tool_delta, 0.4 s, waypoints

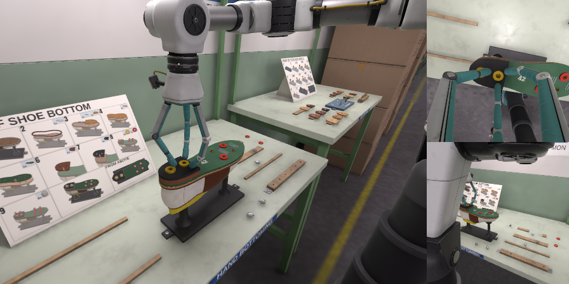R -56 277 446, 0 100 0, 89 0 46, 33, tips 0 -23 200, 20 11 199, -20 11 200. Base. Camera 482, 2 45 89, 100 -5 0

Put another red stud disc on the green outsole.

R523539467500500500501t500500499i500500500m500500500 B500500500
